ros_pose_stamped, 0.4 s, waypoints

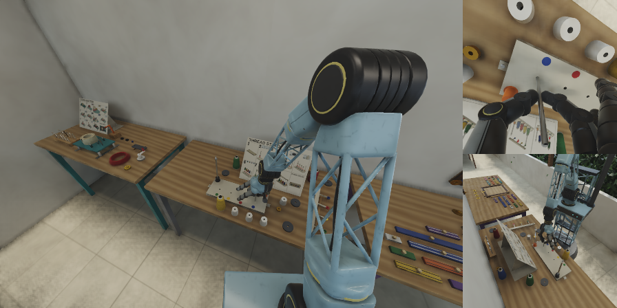R 577 80 70, 22 9 -97, -6 100 8, 2, tips 0 -14 175, 30 101 174, 0 11 177, -30 104 173. Base. Camera 25 206 827, 77 3 -64, 3 -100 0
pose: {position: {x: 0.5775, y: 0.0796, z: 0.0699}, orientation: {x: -0.023, y: 0.992, z: 0.042, w: 0.113}}
gripper: {position: 0.0017}
thumb: {thumb_x: 0.0000, thumb_y: -0.0140, thumb_z: 0.1752}
index: {index_x: 0.0303, index_y: 0.1008, index_z: 0.1741}
middle: {middle_x: 0.0000, middle_y: 0.0110, middle_z: 0.1775}
ring: {ring_x: -0.0303, ring_y: 0.1045, ring_z: 0.1726}
base: {forward: 0.0000, left: 0.0000, turn_left: 0.000}

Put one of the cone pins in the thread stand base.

pose: {position: {x: 0.5765, y: 0.0779, z: 0.0599}, orientation: {x: -0.023, y: 0.992, z: 0.042, w: 0.113}}
gripper: {position: 0.0000}
thumb: {thumb_x: 0.0000, thumb_y: 0.0006, thumb_z: 0.1685}
index: {index_x: 0.0303, index_y: 0.1009, index_z: 0.1741}
middle: {middle_x: 0.0000, middle_y: -0.0118, middle_z: 0.1666}
ring: {ring_x: -0.0303, ring_y: 0.1077, ring_z: 0.1703}
